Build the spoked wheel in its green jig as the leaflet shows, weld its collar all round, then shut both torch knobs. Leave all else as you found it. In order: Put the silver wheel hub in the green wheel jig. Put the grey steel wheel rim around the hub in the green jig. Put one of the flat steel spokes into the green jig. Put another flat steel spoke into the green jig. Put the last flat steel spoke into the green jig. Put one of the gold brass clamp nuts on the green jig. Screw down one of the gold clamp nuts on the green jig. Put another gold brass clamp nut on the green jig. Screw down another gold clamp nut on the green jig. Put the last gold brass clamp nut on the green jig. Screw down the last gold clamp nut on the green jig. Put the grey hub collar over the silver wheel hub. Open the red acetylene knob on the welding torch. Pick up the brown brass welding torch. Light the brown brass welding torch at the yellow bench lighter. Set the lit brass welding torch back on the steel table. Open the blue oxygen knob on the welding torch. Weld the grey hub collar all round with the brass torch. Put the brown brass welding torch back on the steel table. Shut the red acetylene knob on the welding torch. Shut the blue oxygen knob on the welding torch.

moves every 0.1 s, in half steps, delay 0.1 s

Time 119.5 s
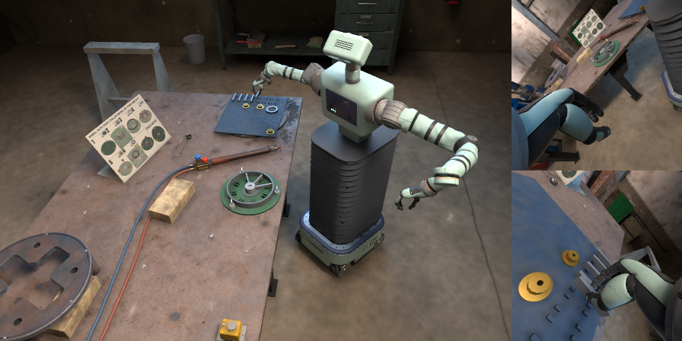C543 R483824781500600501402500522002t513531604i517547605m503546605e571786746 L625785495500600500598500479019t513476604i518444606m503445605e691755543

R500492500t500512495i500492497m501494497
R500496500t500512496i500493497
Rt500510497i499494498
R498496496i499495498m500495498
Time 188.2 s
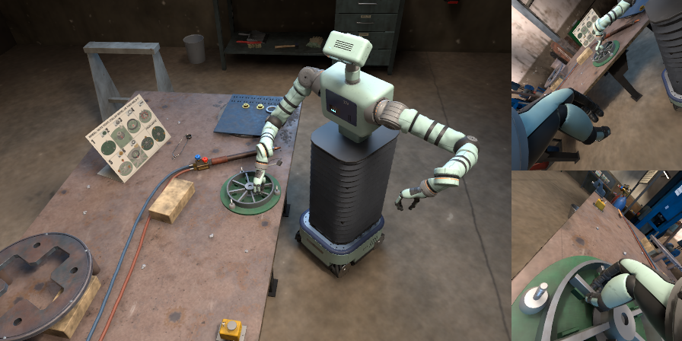C543 R486836575508600494449499414004t513530604i517547605m503547604e505804670 L625785495500600500598500479019t513476604i518444606m503445605e691756543

Ri500502500
R501500503t500499499i500503500m500502500
R501486503t500498499i500504500m500503500
R501470503t500495500i500508501m500506500
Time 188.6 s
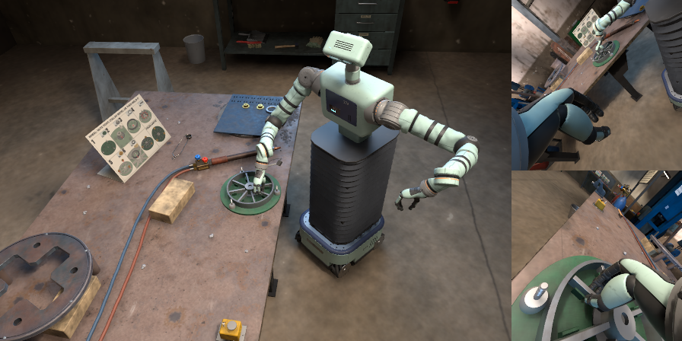C543 R486836575508600495449499414007t513528604i517548605m503549605e505804670 L625785495500600500598500479019t513476604i518444606m503445605e691756543

R501454503t500495500m500506500
R501442503
R501434503
R502428501i501501500m500501501
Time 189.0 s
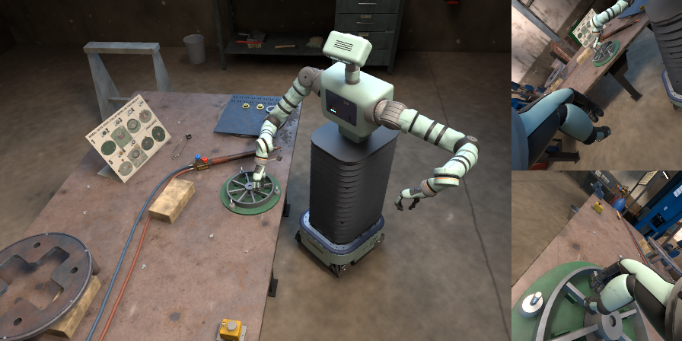C543 R486826575508600495449499414019t513524604i517555605m503555605e502801669 L625785495500600500598500479019t513476604i518444606m503445605e691756543

R501434503
R501444503
R501466503
hold
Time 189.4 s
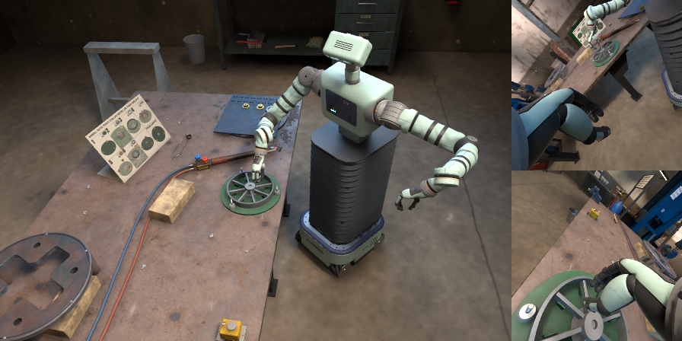C543 R486812575508600495449499414020t513523604i518556605m503555606e499797666 L625785495500600500598500479019t513476604i518444606m503445605e691756543

hold
hold
hold
B501500500
B509503501
